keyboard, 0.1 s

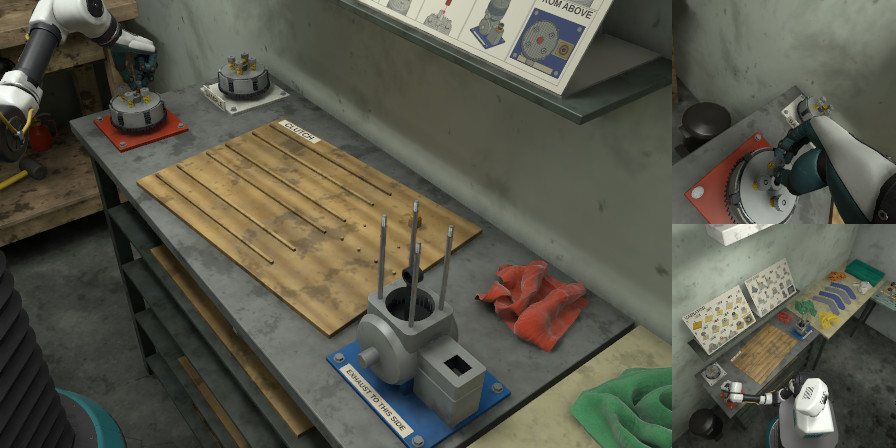R -429 660 1354, -1 100 1, 61 0 79, 9, tips 13 35 124, 23 59 125, 6 57 124, -10 41 58, -22 41 53. Base. Camera 759, 0 61 79, 100 0 0

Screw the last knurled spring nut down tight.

> f1 e11 x9 little 0 1 -1
